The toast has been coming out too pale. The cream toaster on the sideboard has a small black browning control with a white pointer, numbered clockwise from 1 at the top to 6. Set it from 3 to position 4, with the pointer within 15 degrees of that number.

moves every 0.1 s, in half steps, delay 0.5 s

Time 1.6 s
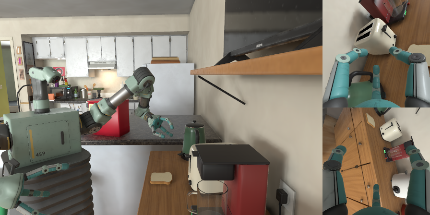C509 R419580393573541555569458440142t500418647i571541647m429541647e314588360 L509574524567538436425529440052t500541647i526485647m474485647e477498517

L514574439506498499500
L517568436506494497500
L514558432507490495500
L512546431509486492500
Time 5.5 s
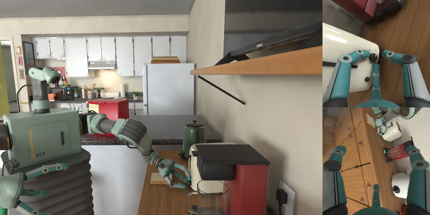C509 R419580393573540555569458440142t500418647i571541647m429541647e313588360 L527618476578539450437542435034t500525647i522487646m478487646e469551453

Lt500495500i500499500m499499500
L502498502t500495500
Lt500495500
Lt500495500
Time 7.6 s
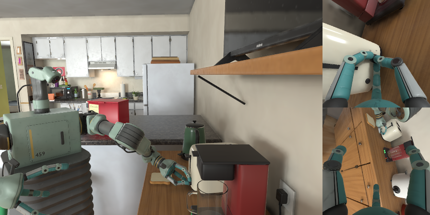C509 R419580393573540555569458440142t500418647i571541647m429541647e313588360 L529618476578539450437542435008t500501643i515493646m484492645e467554451

L500498500516500501500
L500498500525500502500
L500498500529500503500t500495497m521507488
L500498500533500502500
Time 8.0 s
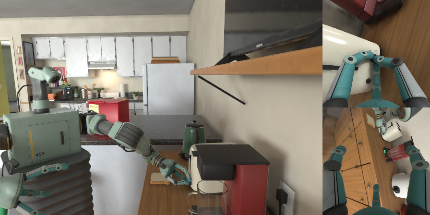C509 R418580393573540555569458440142t500418647i571541647m429541647e313588360 L529618476577541451437544436008t500501643i515493646m484492645e467553451

L500498500535500504500
L500498500539500503500t500496498
L500500500539500503500m522506488
L500500500541498503500i479509487
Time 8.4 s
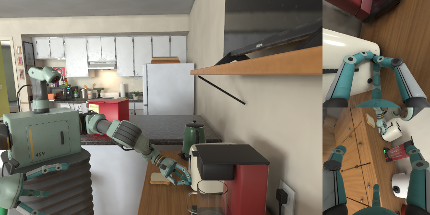C509 R418580393573540555569458440142t500418647i571541647m429541647e313588360 L529618476577545455436549440008t500501642i514492646m483493645e465551449

L500500500541498503500i480509488
L500500500541500503500i479509488m522506488
L500500500539500503500
L500500500540500505500m522505488
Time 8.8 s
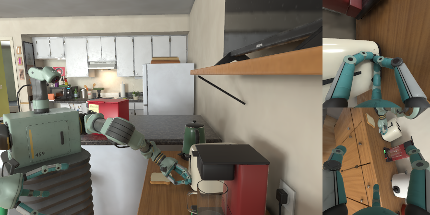C509 R418580393573540555569458440142t500418647i571541647m429541647e313588360 L529618476576555466435559452008t500501642i514492646m484493645e458546444

L500500500539500503500e463492484
L500500502535500504500t500497499m523505488e474482490
L500500502531500503500i479509487e483474495
L500500502523500502500e492476499
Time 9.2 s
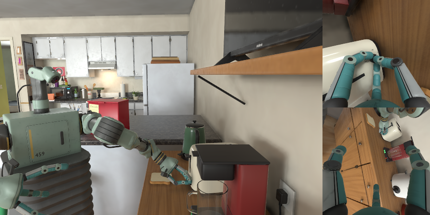C509 R418580393573540555569458440142t500418647i571541647m429541647e313588360 L529618475575563481435568468008t500500642i515492646m484493645e449544439

L500500502516500501500i477508486
Lt500499500i480507488m520504490
Lt500498499i478508487m522505488
Li477509486m523505488
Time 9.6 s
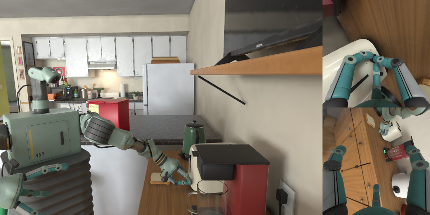C509 R418580393573540555569459440142t500418647i571541647m429541647e313588360 L529618475574568499433573487008t500500643i515492646m484492645e441541436

hold
hold
Lt500499500i488504494m512503495
L499500504t500499500i499500500m501500500e505496503
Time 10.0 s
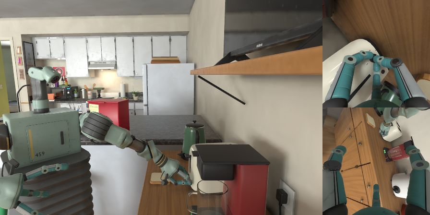C509 R418580393573540555569458440142t500418647i571541647m429541647e313588360 L529618475573568505432573494008t500500643i515492646m484492645e440539435

L497500505t500502500i501499500m499499500e505494503
Lt500503500i502499500m498499500e505496503
L496500503t500505500i503499499m497498499
L496498503t500514501i506497499m493496500
L492494501t500520503i510494500m492495501e498490502
L490490502t500517503i506496501m495496501e501478506
L492490503t500510502i501499501m500499501e510466512
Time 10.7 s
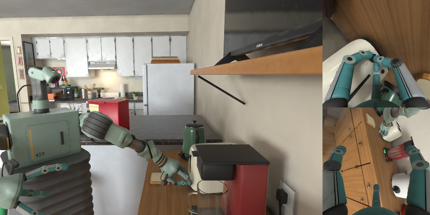C509 R418580393573540555569459440142t500418647i571541647m429541647e313588360 L528618475573568505432573494011t500501643i517490647m483491646e441539436

Li497501500e519462517
Lt500502500e526460522
L498498502t500505500i501499500m498499500e524462522
L489488504t500513500i510494500m490494500e504470511
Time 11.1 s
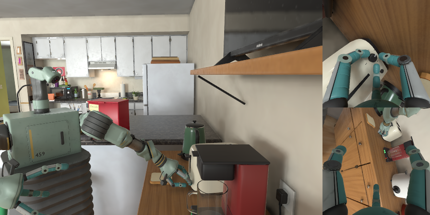C509 R418580393573540555569458440142t500418647i571541647m429541647e313588360 L527618475573568505432573493033t500519645i525486646m476487646e440538436

L475472508t500519500i516491500m484491500e482476499
L462456515t500515500
L457446522e470452505
L455440532e482428524
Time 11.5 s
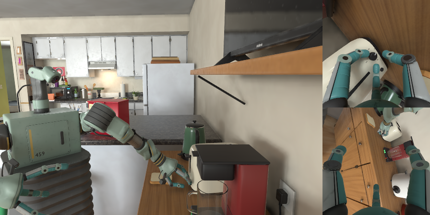C509 R418580393573540555569458440142t500418647i571541647m429541647e313588360 L527617475573568505432573494038t500526646i524486647m477486647e444530439

L455436543e491412538
L458434552e495414543
L461436554e493426540
L470448548e493446532
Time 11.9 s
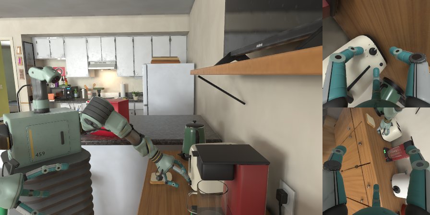C509 R418580393573540555569458440142t500418647i571541647m429541647e313588360 L522612477573568505432573494071t500544646i538478647m463479647e441526439

L478462536e494462523
L490480522
hold
hold
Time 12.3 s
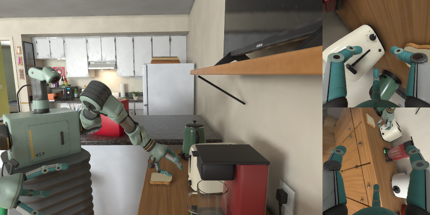C509 R418580393573540555569458440142t500418647i571541647m429541647e313588360 L514601484573568505432573494075t500545646i539478647m461478647e438512445

hold
hold
hold
hold
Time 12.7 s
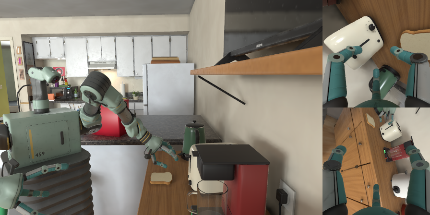C509 R418580393573540555569458440142t500418647i571541647m429541647e313588360 L510595489573568505432573494075t500545646i539477647m461478647e437504450

hold
L501498504
hold
hold
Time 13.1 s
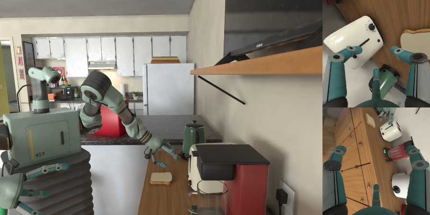C509 R418580393573540555569458440142t500418647i571541647m429541647e313588360 L511595490573568505432573494075t500545646i539477647m461478647e437504450

hold
hold
hold
hold
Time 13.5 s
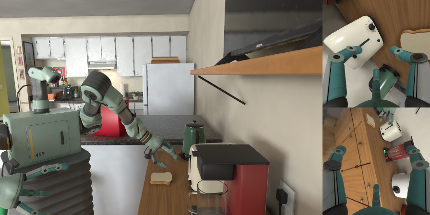C509 R418580393573540555569458440142t500418647i571541647m429541647e313588360 L511595490573568505432573494075t500545646i539477647m461478647e437504450

done
